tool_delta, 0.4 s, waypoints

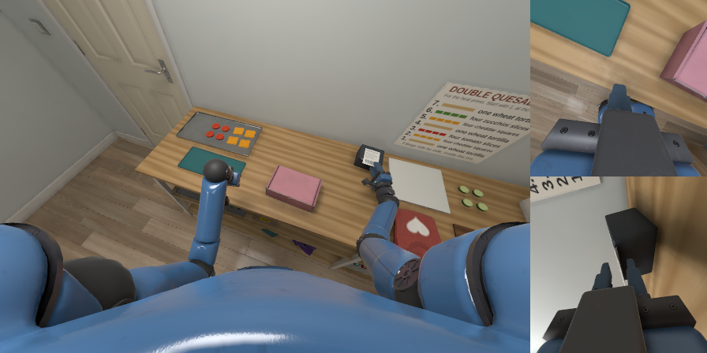R 564 736 535, 15 15 98, -7 99 -14, 28. L -139 646 386, 3 93 37, 99 1 -12, 0. Base. Head 0 57. Camera 815, 0 84 54, 100 0 0

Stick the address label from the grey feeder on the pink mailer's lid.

R500500506500500500500 L500500500 B500500500
